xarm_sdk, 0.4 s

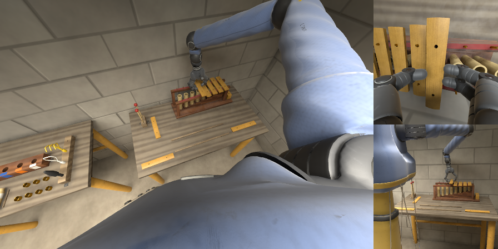R 852 -335 224, 2 -17 -99, -7 98 -17, 32, tips 0 -30 159, 15 25 159, -15 25 159. Base. Head -16 58. Camera 125 -26 928, 50 -14 -85, -28 -96 0
arm.set_servo_cartesian([852.4, -334.9, 224.4, -170.2, 0.4, -175.7])
arm.set_gripper_position(180)
arm.move_thumb(0.0, -29.5, 159.2)
arm.move_index(15.2, 25.2, 159.3)
arm.move_middle(-15.2, 25.2, 159.4)
base.move(0.0, 0.0, 0.0)
head.move(-16.0, 58.3)

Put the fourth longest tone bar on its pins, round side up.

arm.set_servo_cartesian([851.9, -330.1, 221.0, -170.3, 0.4, -176.0])
arm.set_gripper_position(99)
arm.move_thumb(0.0, -17.6, 153.1)
arm.move_index(15.2, 18.0, 157.1)
arm.move_middle(-15.2, 18.0, 157.1)
